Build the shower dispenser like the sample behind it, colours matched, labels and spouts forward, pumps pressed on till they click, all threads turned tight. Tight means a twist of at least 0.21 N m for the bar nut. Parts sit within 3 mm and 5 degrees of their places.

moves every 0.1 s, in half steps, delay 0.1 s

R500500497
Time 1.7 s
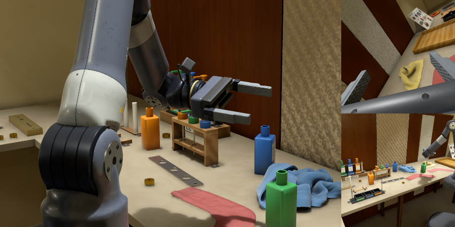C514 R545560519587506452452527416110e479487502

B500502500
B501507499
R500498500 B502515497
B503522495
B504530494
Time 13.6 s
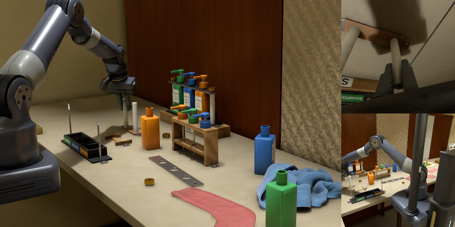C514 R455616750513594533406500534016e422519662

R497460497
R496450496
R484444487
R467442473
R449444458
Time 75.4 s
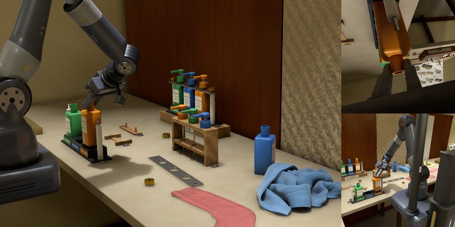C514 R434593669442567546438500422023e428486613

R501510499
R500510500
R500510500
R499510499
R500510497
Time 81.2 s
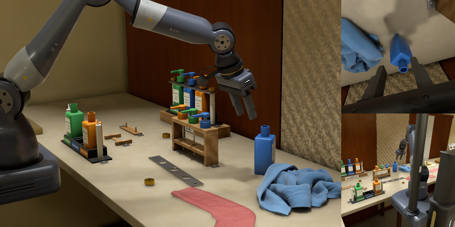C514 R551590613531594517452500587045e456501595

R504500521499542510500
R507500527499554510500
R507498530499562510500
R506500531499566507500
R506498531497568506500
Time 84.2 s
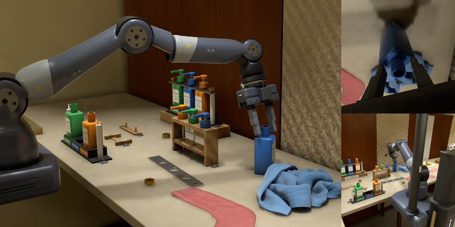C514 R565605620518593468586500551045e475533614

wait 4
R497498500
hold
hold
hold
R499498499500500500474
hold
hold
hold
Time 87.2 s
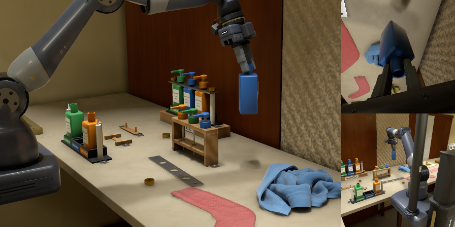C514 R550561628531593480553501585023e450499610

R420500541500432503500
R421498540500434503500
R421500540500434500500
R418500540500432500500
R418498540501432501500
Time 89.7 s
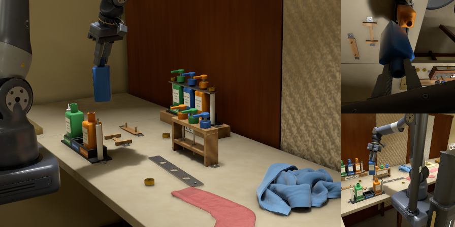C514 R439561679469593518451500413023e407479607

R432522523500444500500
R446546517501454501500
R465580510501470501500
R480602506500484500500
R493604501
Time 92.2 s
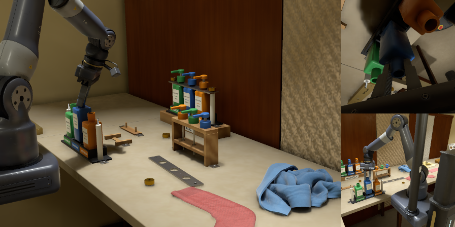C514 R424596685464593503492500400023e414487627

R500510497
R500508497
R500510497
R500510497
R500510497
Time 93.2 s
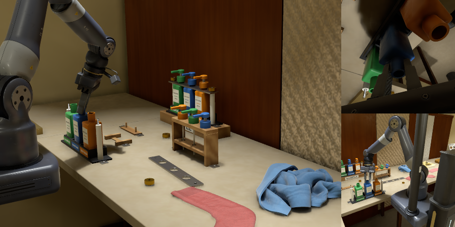C514 R424602685465593503492500400023e416488630

R500508497
R500506497
hold
R500498497
hold
R499498499
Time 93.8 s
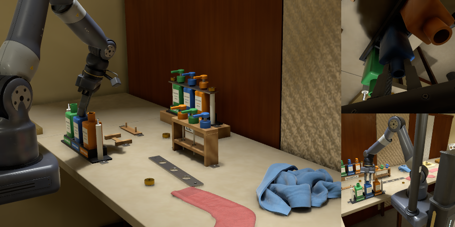C514 R424603685464593503492500400023e416489630

hold
hold
hold
R500498497500500500519
hold
hold
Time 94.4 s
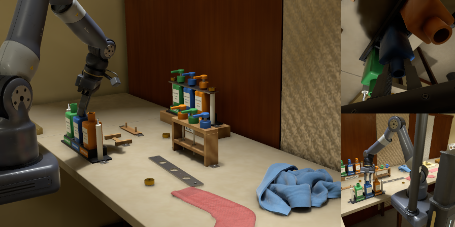C514 R424603685465594503492500400033e416489630

hold
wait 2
R501496499
R507482499
R513464496
R521454493497506500500
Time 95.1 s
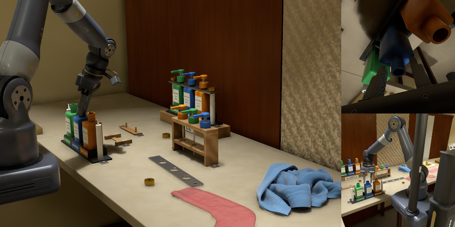C514 R425600685465593503492500400042e416488628

R527454490494514500500
R531468483490528499500
R532484476486542497503
R535498470480554497500
R538504467477562497500
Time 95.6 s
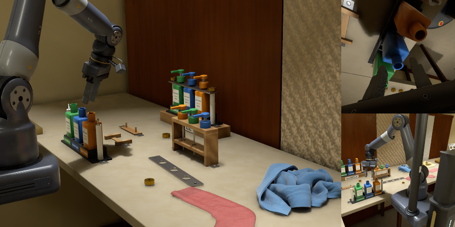C514 R432593681467594503467491406045e416485623

R539506466477566494500
R539506466477564494500
R539508466479564496500
R539508466480566497503
R538508467482566496500
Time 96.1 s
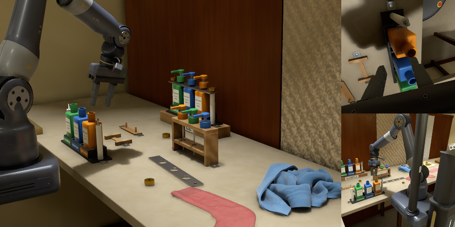C514 R443595672472596502420477445045e419485620

R538506467480566494500
R538504467483566494500
R539504466483566494500
R541502464483566494500
R541502467484566496504
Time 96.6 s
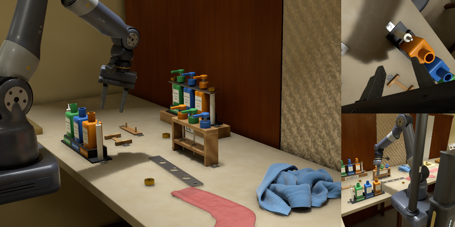C514 R454596663477597502403477506048e422485616

R541500467484568496500
R541500467486568494504
R542500466486568494500
R542500466487568496500
R541500467489566494500
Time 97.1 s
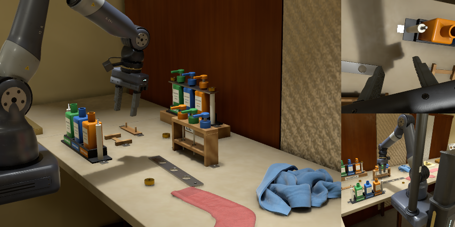C514 R465597655483598501426486565053e425485613

R542502466489568494500
R542508466490568493500
R541514467491568494500
R539520466491568494500
R542526466491568494503
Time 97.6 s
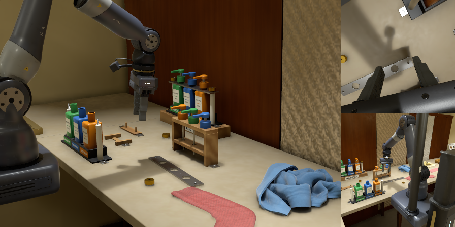C514 R478600645489599501485498599053e430486611

R542530466491568494500
R541532467494568494500
R541532467496568493500
R541530467496568493500
R541530467496568493500
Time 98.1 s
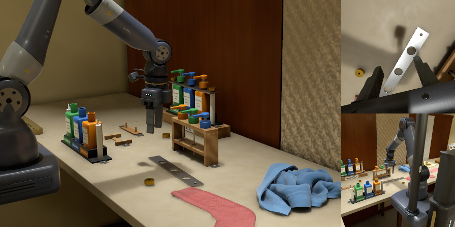C514 R488608637494600500542502591056e438490610

R539532469497566494500
R537530469497562494500
R532524473497554494500
R525516480499542496500
R514510489500526497500
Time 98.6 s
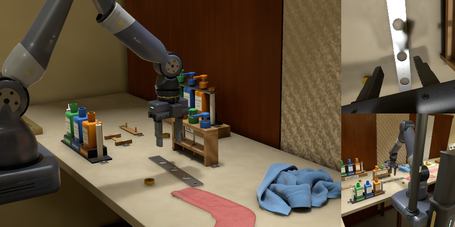C514 R498615630499600499584501554056e446495609

R504506493500512497500
hold
R499498499500500500500
hold
hold
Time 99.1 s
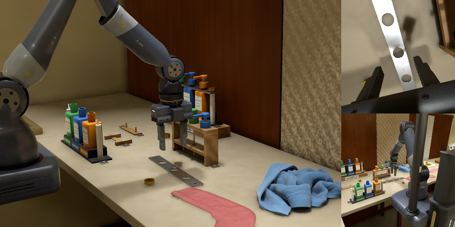C514 R499617629500600499589500546056e446495609

hold
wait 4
R499512499
R499528499
R499544499
R500552500
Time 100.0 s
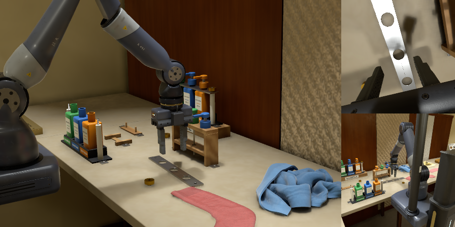C514 R499622629500600499589500546056e449498610

R499552499
R499546499
R499536499
R500526500
R499512499
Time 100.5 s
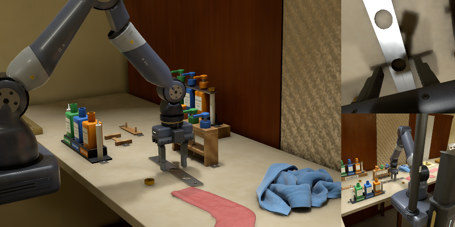C514 R499634629500600499589500547056e456504612

R499504499
hold
hold
R499498499500500500460
R499498499500500500460
R499498499500500500460
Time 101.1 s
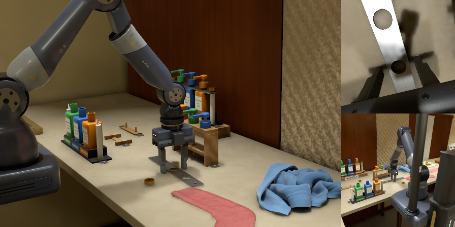C514 R499634629500600499589500547050e456505612

R499500499500500500460
R499500499500500500462
hold
R499496499
R499480499
R499460501
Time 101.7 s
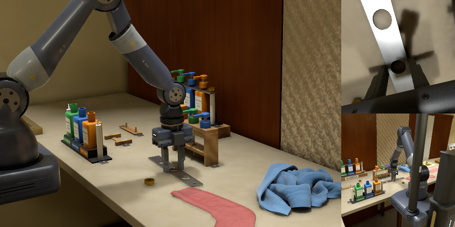C514 R499634628500600499589501546038e455504612

R487438510501500499500
R473420519503500497500
R453410530503500494500
R441408540504498493500
R432406546504498493500
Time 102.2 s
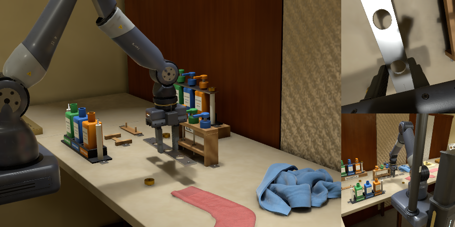C514 R490613635504600501588496547038e438490610

R431408547504498493500
R425412553506498491500
R420420556506498491500
R413438560506496491500
R407458566506496491500
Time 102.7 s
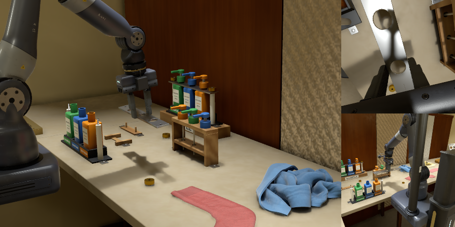C514 R472592648511599505587488548038e412479605

R403476570507498490500
R400488573507498487500
R397496573508496489500
R400500573507496490500
R400500573507496490500
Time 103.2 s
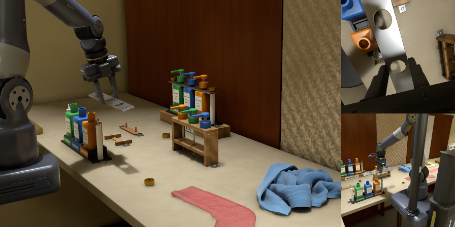C514 R446588667522597511584476549038e401478604

R403500570507496490500
R414506561507498493500
R432514548506498494500
R459520530504498496500
R482522513
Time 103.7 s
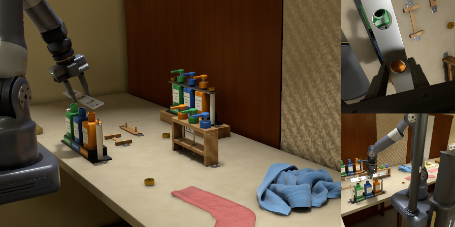C514 R424591682529594517580466550038e397479611

R496514501
hold
R501498499
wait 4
R503496497
hold
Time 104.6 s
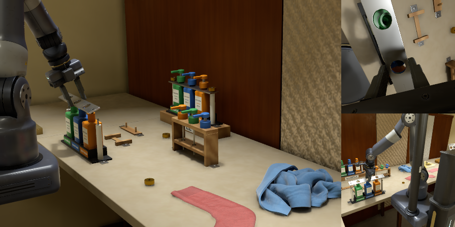C514 R423593683530594517580466550038e397479613

hold
hold
R501504499
R503510500
R503516500
R504516499
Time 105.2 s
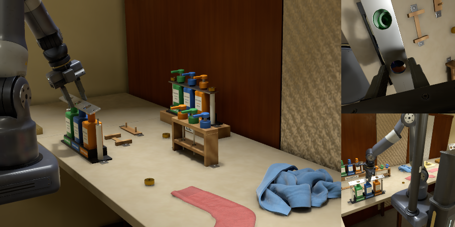C514 R423595684530594517580466550038e398480615

R504512499
R506506500
R507502501
R510500504
R511498506
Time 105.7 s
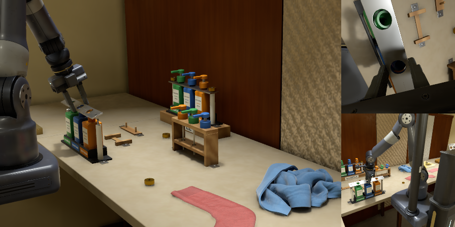C514 R425598684530594517580466550038e399481618

R511496506
R509498503496500510500
R506500500489500520500
R501502499485500527500
R497502497483500528500
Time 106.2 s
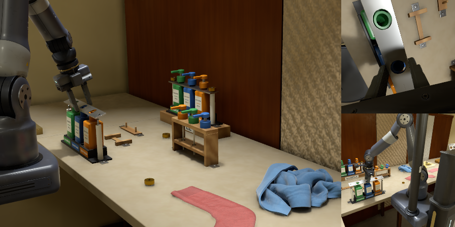C514 R427598686520597511583477551038e402482621

R494500494485500527500
R494500494487500524500
R496500496492500514500
R499500496
R499498496
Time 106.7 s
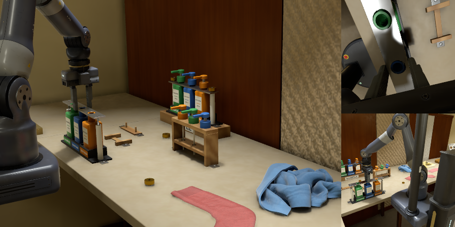C514 R425599685500600500585500553038e406484625

hold
hold
hold
R501498499
R500502497
R500502497
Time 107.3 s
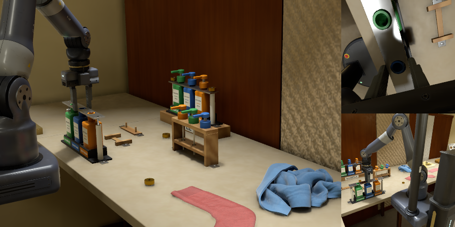C514 R425600685500600500585500553038e406484625

R501500499
R500500500
hold
R499500499
R499500496
